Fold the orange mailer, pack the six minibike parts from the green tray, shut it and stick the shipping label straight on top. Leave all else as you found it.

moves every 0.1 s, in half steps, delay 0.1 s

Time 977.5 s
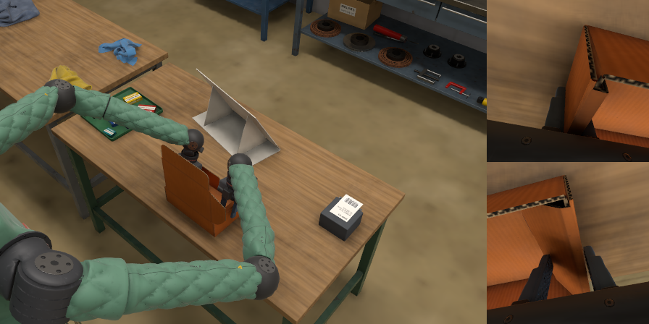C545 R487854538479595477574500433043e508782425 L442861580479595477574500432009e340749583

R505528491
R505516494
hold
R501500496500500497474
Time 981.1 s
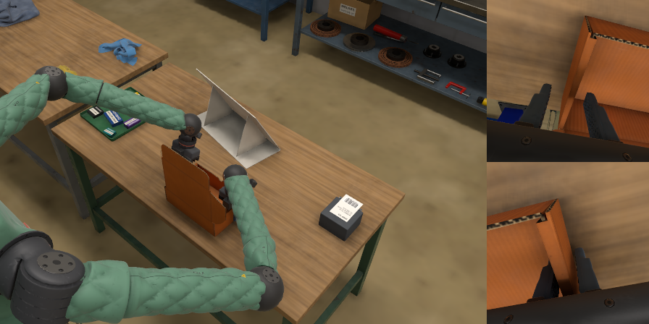C545 R491861539495600495574500433021e510783417 L441843581480595477574499433045e331738587

L413498513494496462515e362522515
L410500510493496464500e357524505
R499500499 L411502508493496464515e363528496
R500508497 L411498508494494462500
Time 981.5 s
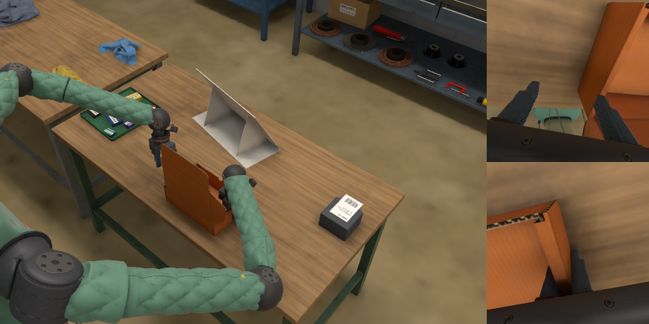C545 R491861539496600496574500433009e510783417 L423841584508596473572476435075e301739591

R500518497 L414498505495494463510
R500520497 L431498502496496469500
L457500491496498475500
R501520496 L499500472499498483500
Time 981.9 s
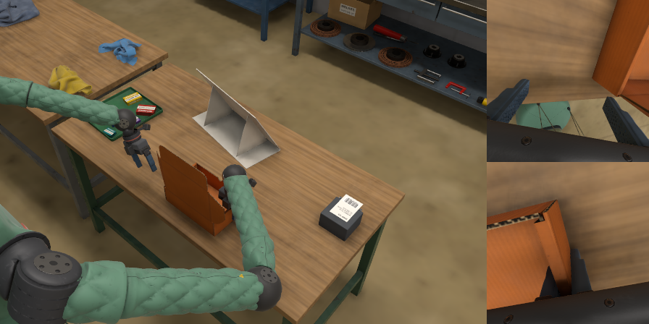C545 R491861539496600496574500433009e510784418 L405841586533590470566455439100e271743588

L530500455e521510503
L555498463496500504500e566506514
L563496484489502515500
L564496501485502522500
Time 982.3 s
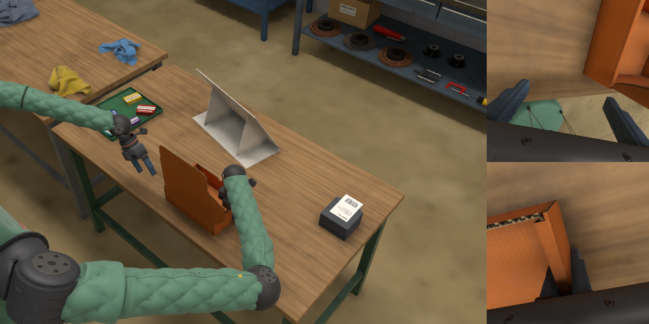C545 R491861539496600496574500433009e510783418 L409841579539587469563451440100e271744587

L567492504483500525500
L559488486484500523500
L549484458485500522500e595502506
L531484436487500520500e571498502
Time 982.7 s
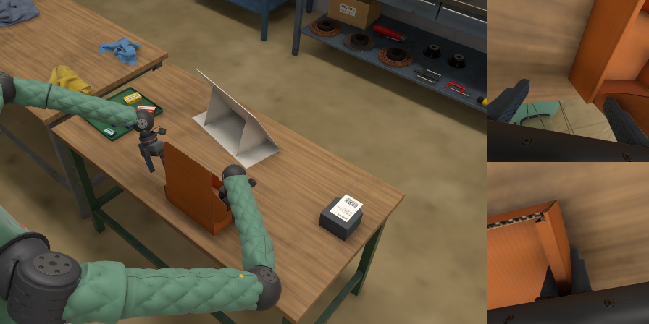C545 R491861539496600496574500432009e510784418 L420841580526588460570454445100e291746590

L515486424488502519500e557502500
L498490425489502517500e534506498
L487492434491502513500e523506499
L486496462495500509500e514504499
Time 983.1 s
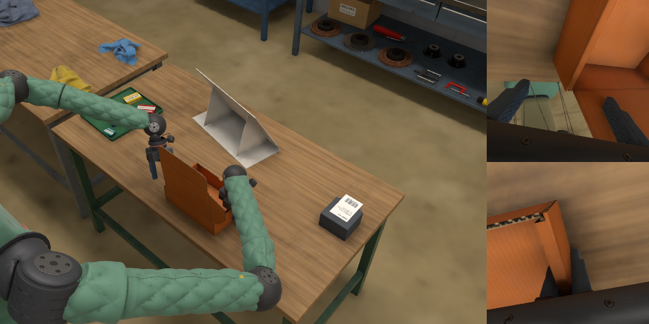C545 R491861539496600496574501433009e510783418 L426839567513587452575460448100e301745590

L492496485
hold
hold
hold
